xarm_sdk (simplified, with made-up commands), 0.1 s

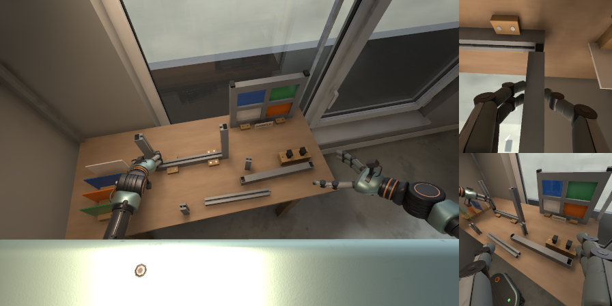R 405 -333 1061, 60 65 -48, 71 -70 -7, 126, tips 0 -75 146, 12 74 147, -12 74 147. L 516 324 937, 76 13 -63, -17 98 -1, 23, tips 0 19 145, 12 -21 146, -12 -21 146. Base. Head 0 61. Camera 117 -2 1684, 49 0 -87, 0 -100 0
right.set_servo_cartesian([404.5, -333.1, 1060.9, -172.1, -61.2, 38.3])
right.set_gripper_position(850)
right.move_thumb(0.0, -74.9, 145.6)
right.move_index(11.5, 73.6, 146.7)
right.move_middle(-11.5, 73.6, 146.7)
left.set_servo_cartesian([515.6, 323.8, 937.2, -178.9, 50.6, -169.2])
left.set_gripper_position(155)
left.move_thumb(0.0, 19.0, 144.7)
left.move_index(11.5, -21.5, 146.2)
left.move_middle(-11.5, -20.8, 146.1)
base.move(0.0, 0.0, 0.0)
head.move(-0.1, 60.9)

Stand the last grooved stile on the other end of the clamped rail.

right.set_servo_cartesian([404.6, -332.7, 1061.0, -172.2, -61.2, 38.5])
left.set_servo_cartesian([515.5, 324.0, 923.0, -179.1, 50.6, -169.4])
left.set_gripper_position(54)
left.move_thumb(0.0, -13.0, 127.7)
left.move_index(11.5, 7.5, 132.2)
left.move_middle(-11.5, 7.2, 133.1)
